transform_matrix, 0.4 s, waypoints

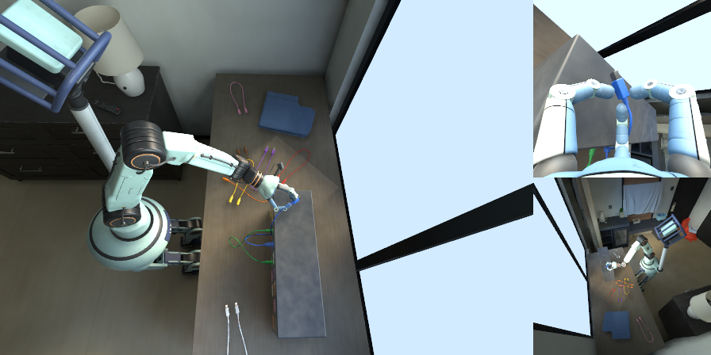R 587 -89 288, 76 -55 -33, -33 -78 53, 24, tips 0 -20 132, 17 10 132, -18 10 132. Base. Camera 369 -411 1208, 13 43 -89, 98 -20 5
matrix: 0.555 -0.329 0.764 0.587 0.298 -0.779 -0.551 -0.089 0.777 0.534 -0.335 0.288; gripper: 0.024; thumb: 0.000 -0.020 0.132; index: 0.017 0.010 0.132; middle: -0.018 0.010 0.132
base: 0.000 0.000 0.000

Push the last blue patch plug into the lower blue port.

matrix: 0.557 -0.328 0.763 0.571 0.297 -0.779 -0.552 -0.078 0.776 0.534 -0.336 0.300; gripper: 0.023; thumb: 0.000 -0.019 0.133; middle: -0.017 0.010 0.132
